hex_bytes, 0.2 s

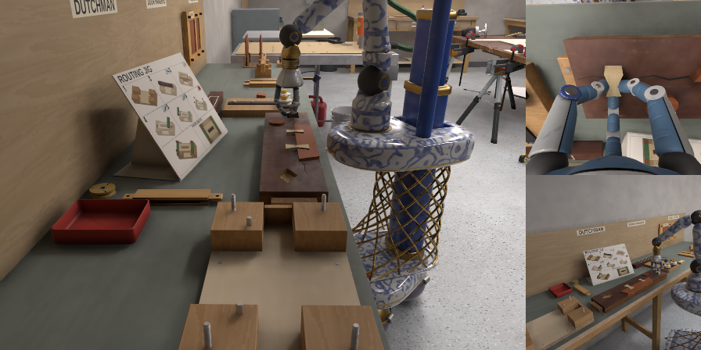R 89 381 1433, 0 100 1, -54 1 -84, 12, tips 0 -13 146, 12 8 146, -13 8 147. Base. Camera 444, 0 40 92, 100 1 0

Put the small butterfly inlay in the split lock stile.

7F98047DB800800800EAC8007A582486484983079084083C800800800
